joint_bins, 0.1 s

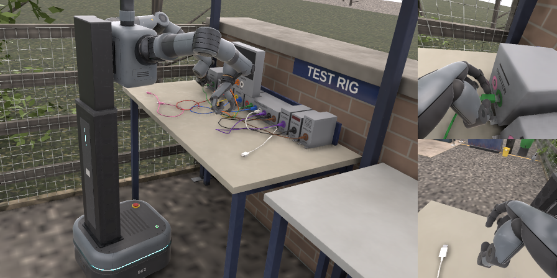R joints 84 110 -105 120 -86 102 45, 279 -437 990, 4 -47 -88, -97 19 -15, 18, tips 17 23 108, 26 71 109, 6 44 75, -13 40 67. L joints 94 33 -125 65 -118 58 0, 724 219 883, 70 -8 -71, -3 -100 9, 3, tips 15 -32 108, 25 -57 111, 6 -46 63, -14 -43 57. Torso joints 679. Base. Camera -771 -1588 1568, 59 70 -41, 78 -62 7

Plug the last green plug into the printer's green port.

128 128 128 128 128 128 128 49 128 128 128 128 128 128 128 128 128 128 128 128 127 126 128 126 127 129 128 0 128 128 128 128 128 128 128 128 128 128 128 128 128 128 128 128
